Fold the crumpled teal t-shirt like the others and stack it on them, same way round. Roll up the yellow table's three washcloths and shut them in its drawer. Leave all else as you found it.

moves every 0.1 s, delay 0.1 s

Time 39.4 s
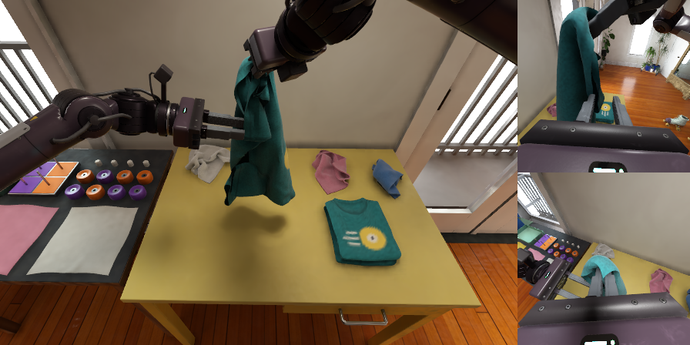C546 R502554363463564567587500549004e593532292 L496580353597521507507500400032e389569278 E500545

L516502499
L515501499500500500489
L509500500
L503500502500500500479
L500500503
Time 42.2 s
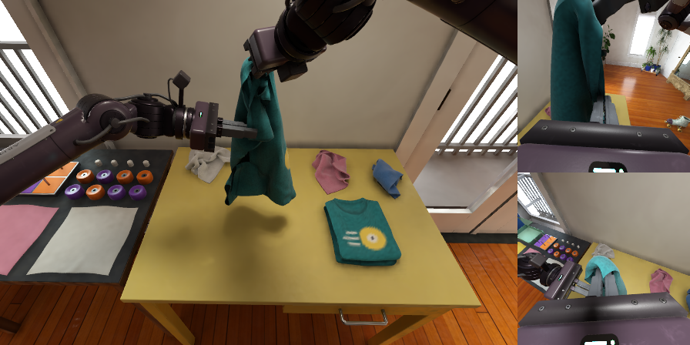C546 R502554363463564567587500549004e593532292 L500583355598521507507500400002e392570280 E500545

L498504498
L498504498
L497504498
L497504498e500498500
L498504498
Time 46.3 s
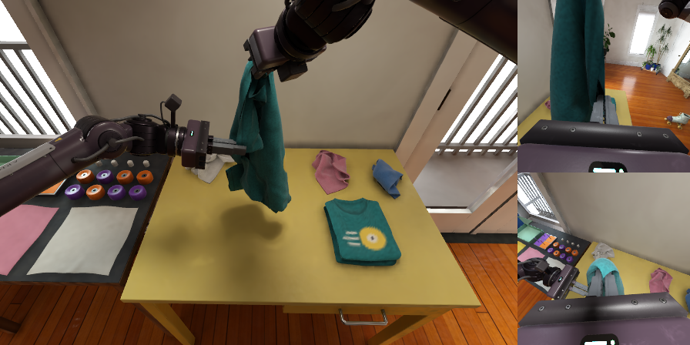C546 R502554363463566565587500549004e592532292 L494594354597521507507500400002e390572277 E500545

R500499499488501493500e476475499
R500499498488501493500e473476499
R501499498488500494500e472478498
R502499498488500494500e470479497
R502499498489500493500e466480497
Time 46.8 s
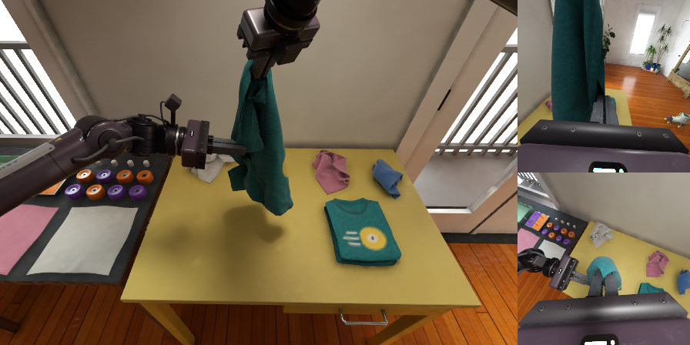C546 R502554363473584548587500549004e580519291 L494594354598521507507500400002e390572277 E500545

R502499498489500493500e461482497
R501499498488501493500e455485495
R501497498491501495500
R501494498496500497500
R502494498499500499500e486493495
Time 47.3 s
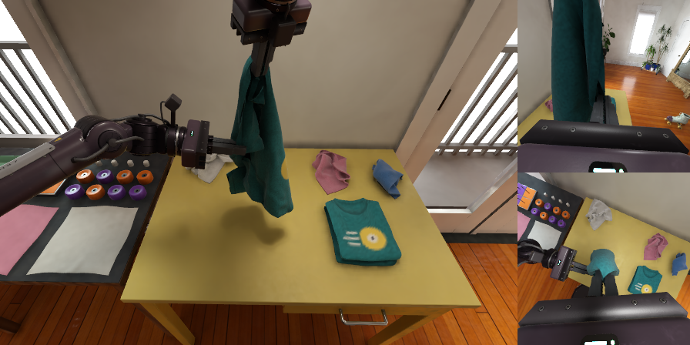C546 R502553363484594530587499549004e559509287 L495594354598521507507500400002e390572277 E500545

R503494498e492495496
R503494497e493498497
R502494498e492499498
R500494499e491498498
R500494499e492498498
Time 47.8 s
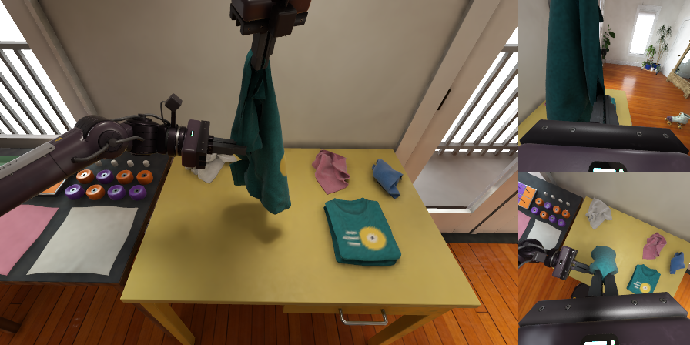C546 R502550363484594530587499549004e556506284 L494593354598521507507500400002e390572277 E500545

R501494498e492499498
R502494497e492499498
R502493497e492499498
R502493498e492499498
R502494498e492500499
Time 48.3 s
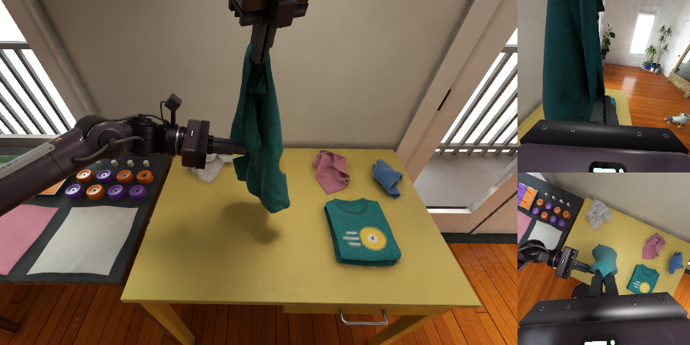C546 R502548363484594530587500549004e555504283 L494593354598521507507500400002e390572277 E500545

Re494501500
hold
hold
hold
hold
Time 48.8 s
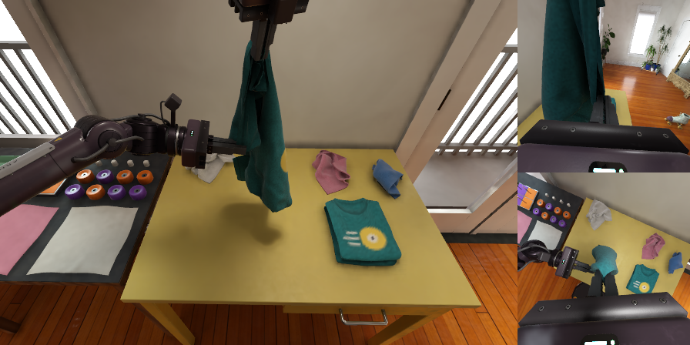C546 R502547363484594530587499548004e554503282 L495593354598521507507500400002e390572277 E500545

hold
hold
hold
hold
hold
hold
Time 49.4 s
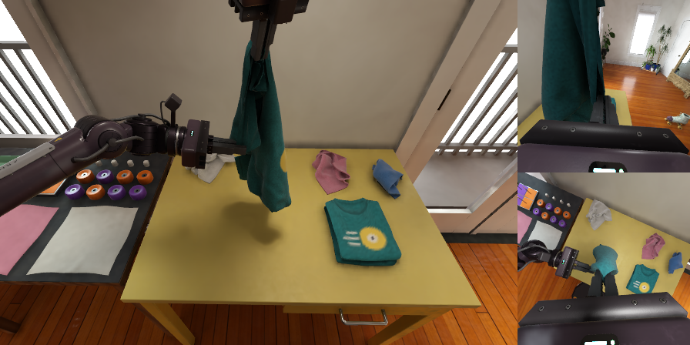C546 R502547363484594530587499548004e554503282 L495593354598521507507500400002e390572277 E500545

hold
hold
hold
hold
hold
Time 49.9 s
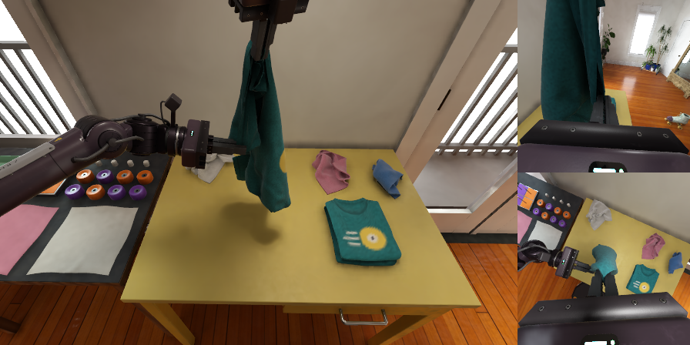C546 R502547363484594530587499548004e554503282 L495593354598521507507500400002e390572277 E500545

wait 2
L501500498
L502502498
L502505499
L502506499
L502505498
L502505498
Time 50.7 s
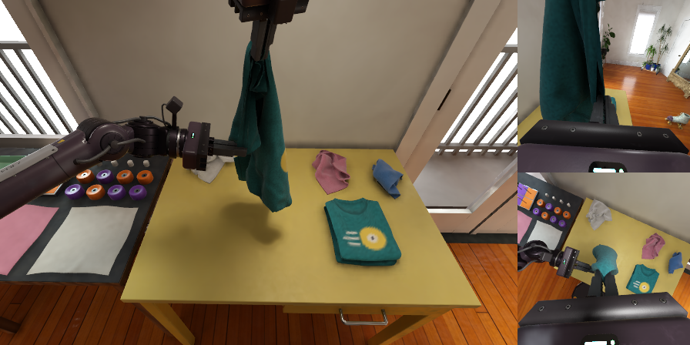C546 R502547363484594530587499549004e554503282 L495595354598521507507500400002e390573277 E500545

L502506498
L502506498
L502506498
L502506498
L502506498
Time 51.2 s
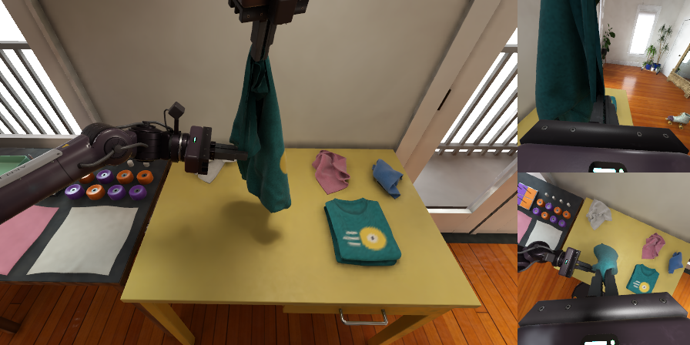C546 R502547363484594530587499549004e554503282 L495598354598521507507500400002e391574277 E500545

L502507498
L502507498
L502507498
L502507498
L502506497
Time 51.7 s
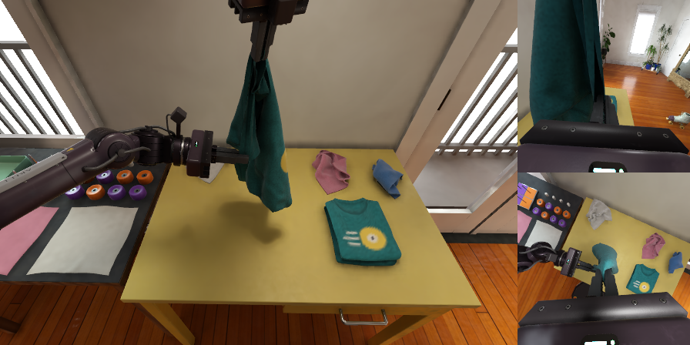C546 R502547363484594530587499549004e553504282 L496601354598520507507500400002e391575278 E500545

hold
hold
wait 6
R502497498501500501509
hold
hold
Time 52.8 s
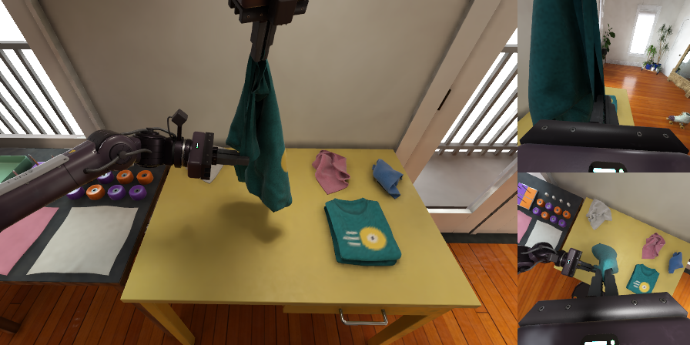C546 R502547363484594530587500549004e554504282 L496601354598520507507500400002e391576278 E500545

hold
hold
R501498498
hold
hold
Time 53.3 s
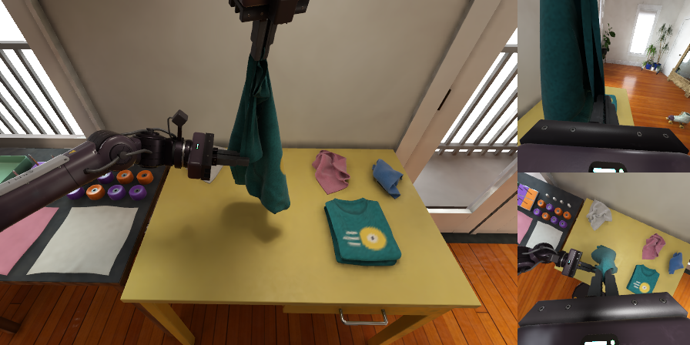C546 R502547363484594530587500549004e554503282 L496602354598521507507500400002e391576278 E500545

hold
hold
hold
hold
hold
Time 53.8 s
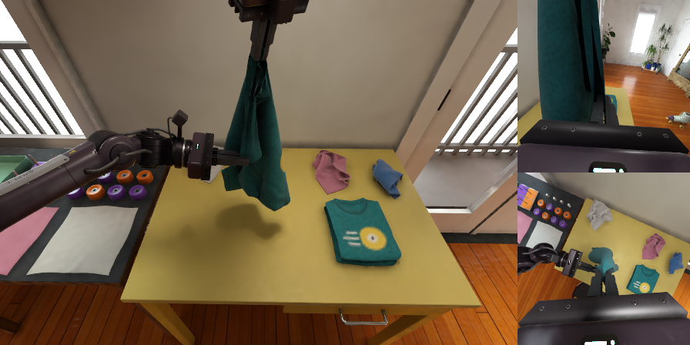C546 R502547363484594530587500549004e554503282 L496602354598521507507500400002e391576278 E500545

hold
hold
hold
hold
hold
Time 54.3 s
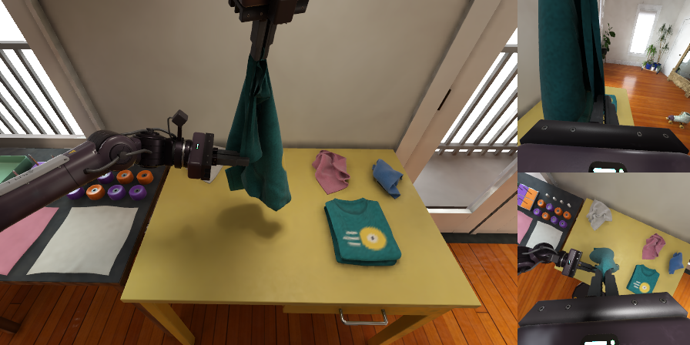C546 R502547363484594530587500549004e554503282 L496602354598521507507500400002e391576278 E500545

hold
hold
hold
hold
hold
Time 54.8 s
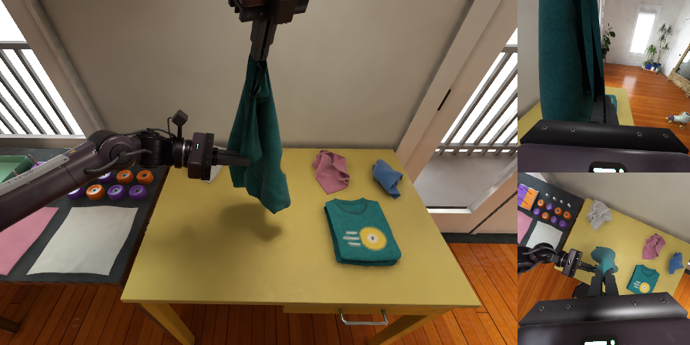C546 R502547363484594530587500549004e554503282 L496602354598521507507500400002e391576278 E500545

hold
hold
hold
hold
hold
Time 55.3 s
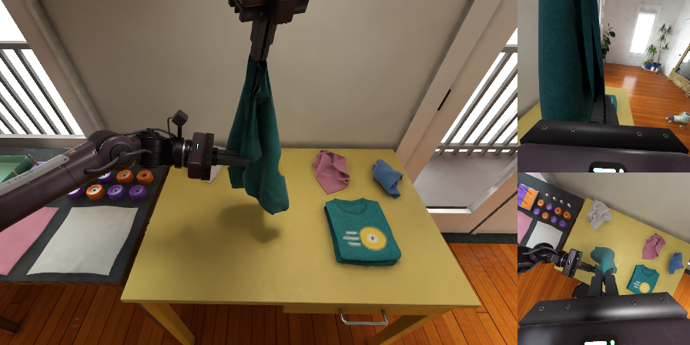C546 R502547363484594530587500549004e554503282 L496602354598521507507500400002e391576278 E500545

hold
hold
hold
hold
hold
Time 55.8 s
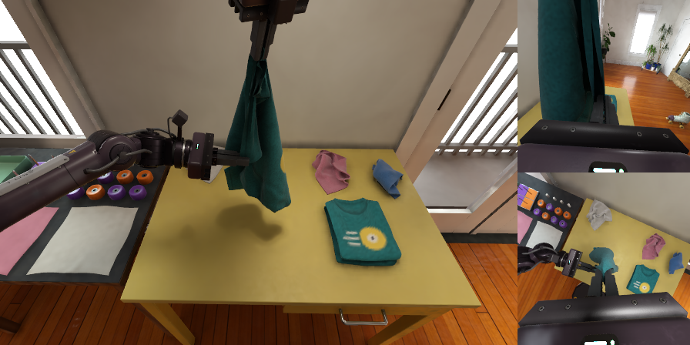C546 R502547363484594530587500549004e554503282 L496602354598521507507500400002e391576278 E500545

hold
hold
hold
hold
hold
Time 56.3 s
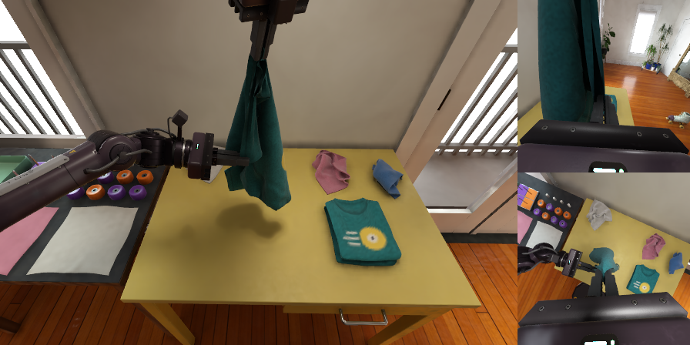C546 R502547363484594530587500549004e554503282 L496602354598521507507500400002e391576278 E500545

hold
hold
hold
hold
hold
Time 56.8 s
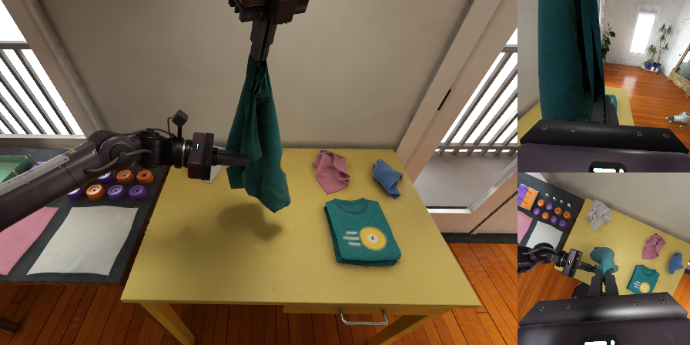C546 R502547363484594530587500549004e554503282 L496602354598521507507500400002e391576278 E500545

hold
hold
hold
hold
L500503498
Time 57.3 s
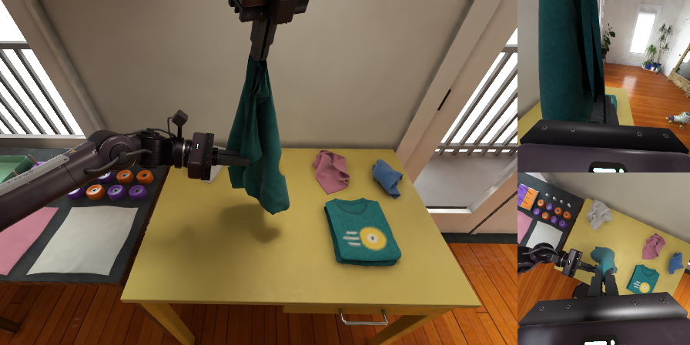C546 R502547363484594530587500549004e554503282 L496602354598521507507500400002e391576278 E500545

L499506498
L499507497
L499507497
R502498498 L498508497
L498508497
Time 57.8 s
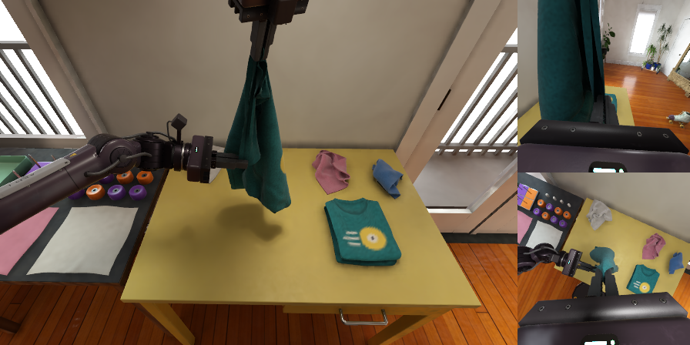C546 R501547363484594530587500549004e554504282 L495604353598520507507500400002e391576277 E500545

L499508497
L499506497
R502500497500500500497 L499504498
L499503498
L500502498
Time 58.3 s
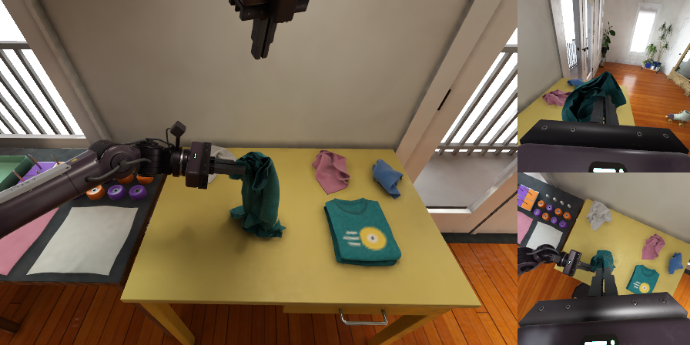C546 R502546363483594531587500548003e554503282 L493608353597521507507500400002e391577276 E500545

hold
hold
hold
hold
hold
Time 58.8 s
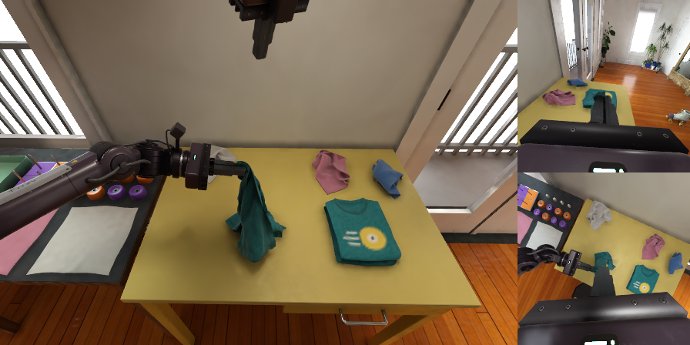C546 R502546363484594530587500548000e554503282 L493609353597521507507500400002e391577276 E500545

hold
hold
hold
hold
hold
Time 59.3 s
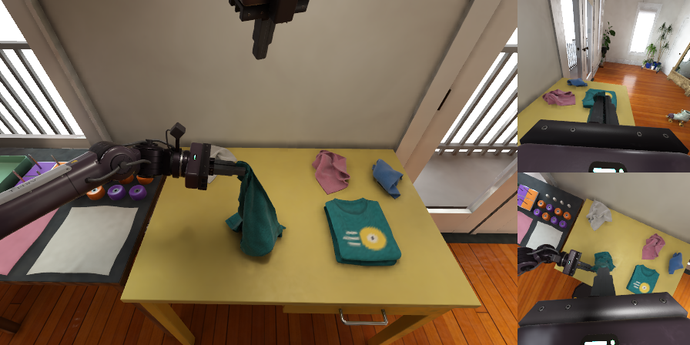C546 R502546363484594530587500548000e554503282 L493609353597521507507500400002e391577276 E500545

hold
R502499498
hold
hold
hold
